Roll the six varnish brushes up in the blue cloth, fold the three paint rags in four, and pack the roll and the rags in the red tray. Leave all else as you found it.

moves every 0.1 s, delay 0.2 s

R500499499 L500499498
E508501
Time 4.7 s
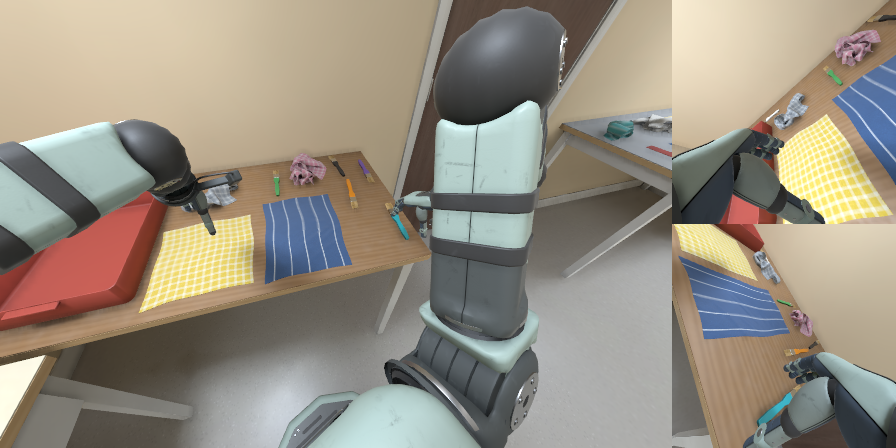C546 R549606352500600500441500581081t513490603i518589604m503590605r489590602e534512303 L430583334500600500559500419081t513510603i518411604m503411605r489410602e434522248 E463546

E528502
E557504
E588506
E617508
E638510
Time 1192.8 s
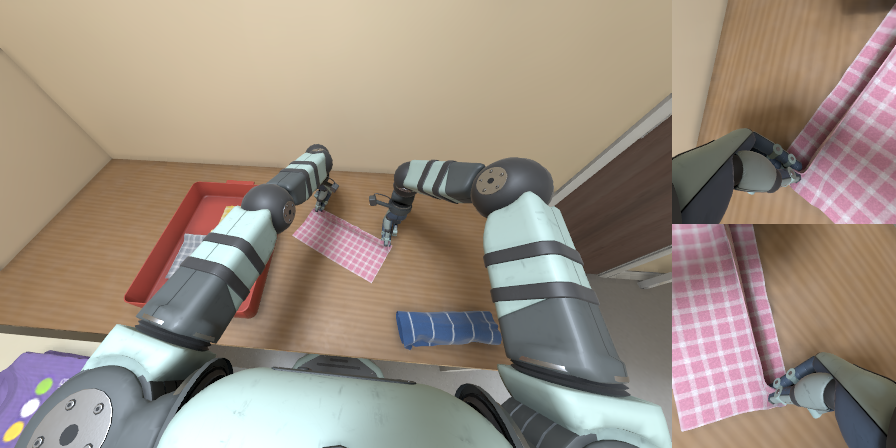C555 R540651336488564424505577564000t514538605i522544606m504540605r492536547e561556302 L485651370463581455454441434000t513465605i523460605m506461606r492464547e470576309 E505555

Rt499503497i498501499m501505499r500499503 Lt500496497i498497500m500495498r500501504
Rt499485500i499513500m501518501r500498507 Lt499513500i498484501m500482500r500503506
Rt499482499i499518500m500519501r500499506 Lt499519500i498484500m499478500r500501505
Rt498476499i499518498m501521501r500499505 Lt497523500i498482499m499478500r500500505
Rt499486499i499510498m500509500r500500503 Lt499512499i499489499m499490499r500500504
Rt499494500i499503499 Lt500504500i499495500m499497500
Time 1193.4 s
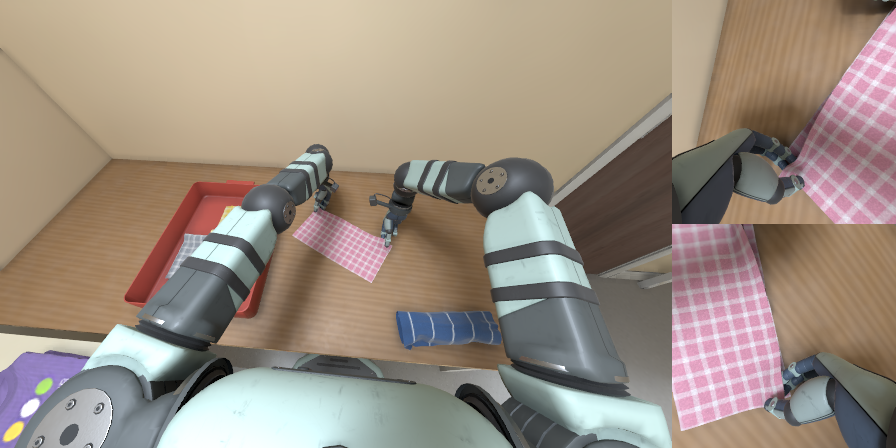C555 R540651336488564424505577564019t514525605i521557606m505557605r492534553e561556302 L485651370462581455454441434021t513477605i521445606m506443606r492466552e470576309 E505555

Rm500504501 Li500499500
R500500499501500499500 L499500498501500500500m500501500
R500499499502499499500m501505501 L499499497503501500500t500499500
R500499499503499499500 L499498497504501500500
R500499500504499499500 L500498498504501500500
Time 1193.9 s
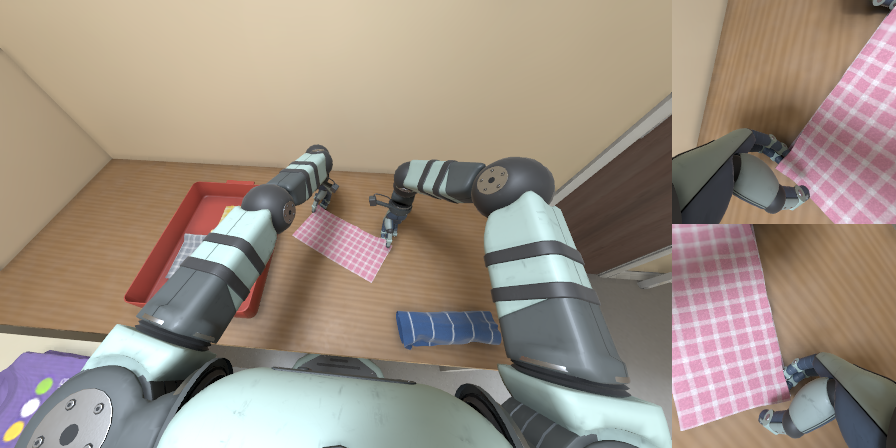C555 R540651336489565425506576564034t512516605i520563605m505561605r492534555e561556302 L485651370462581456454442433035t513485605i520437605m505437605r492466556e470576309 E505555

R500499501504499499500m500504501 L501499498504502500500
R501499500504499499500 L501498499505502500500
R501499501504499498500 L501498499505502500500
R501498501504499498500 L501498500505502500500
R502498501505499498500 L502498500506501499500
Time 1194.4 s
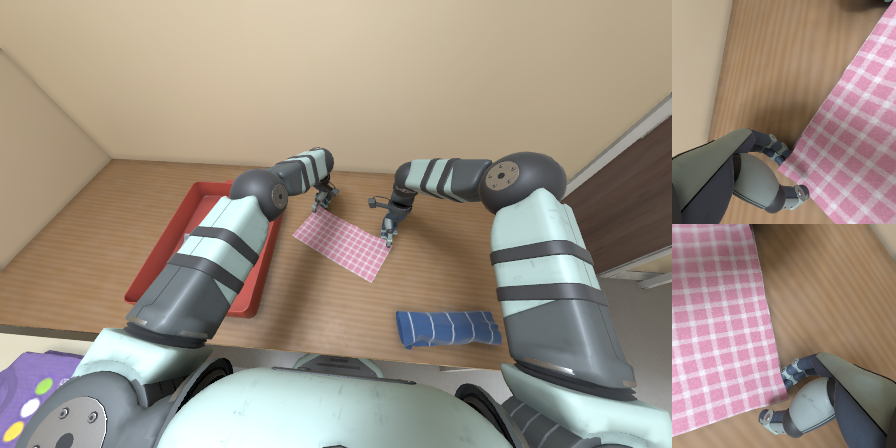C555 R541651337492570429506571570036t512516605i520563605m506564606r492534555e562553301 L485651371461585464452448430034t513484605i520437605m505437605r492466556e468568310 E505555

R502497502505499498500m500499500 L502498500506501499500
R502496503507499498500m500498499 L503497501508502500500
R503495504510498497500e505494498 L504495503510503501500
R504493505511497496500m500498500e505492497 L505493504511503501500
R504491505512497495500m500499500 L506492505512503500500
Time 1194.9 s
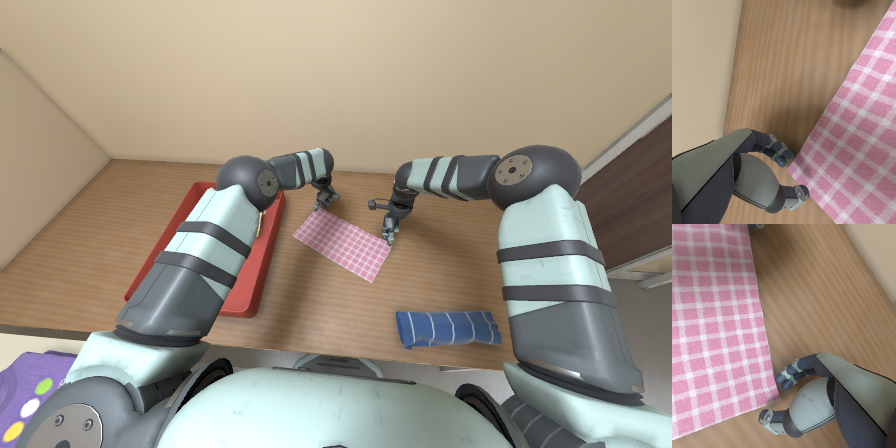C555 R542650339496578437507563578035t512516605i520563605m506564605r492534556e563550300 L487650373460589476449457426034t513484605i520437605m505437605r492466556e466562310 E505555

R503490505511496496500 L505490503511500500500
R500490504509494499500 L503490499509496499500
R497488503507491502500 L503488495507491497500
R494486502505489504500 L502486490506486495500
R491485502504487505500 L501484486505484495500
